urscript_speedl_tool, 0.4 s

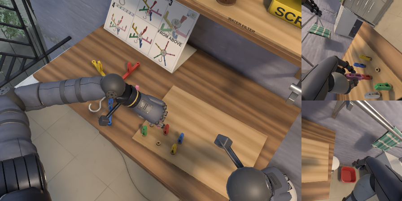R 278 675 200, 0 100 0, 92 0 40, 96, tips 15 -12 123, 21 106 124, 4 106 125, -13 107 122, -28 104 102. L 55 832 480, 30 90 32, -82 7 57, 0, tips 20 -43 123, 22 -71 128, 6 -36 72, -10 -40 66, -21 -39 60. Camera 957, 4 83 56, 100 -4 0

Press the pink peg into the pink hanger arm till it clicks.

speedl(in_tool([0.000, 0.000, 0.000, 0.00, 0.00, 0.00]), a=5) # right
rq_move(0) # right
set_thumb([0.000, 0.000, 0.000]) # right
set_index([0.000, 0.000, 0.000]) # right
set_middle([0.000, 0.000, 0.000]) # right
set_ring([0.000, 0.000, 0.000]) # right
set_little([0.000, 0.000, 0.000]) # right
speedl(in_tool([-0.168, 0.171, 0.074, -0.11, -0.02, -0.36]), a=5) # left
rq_move(255) # left
set_thumb([0.003, -0.010, -0.002]) # left
set_index([0.000, 0.000, 0.000]) # left
set_middle([0.000, 0.000, 0.000]) # left
set_ring([0.000, 0.000, 0.000]) # left
set_little([0.000, 0.000, 0.000]) # left
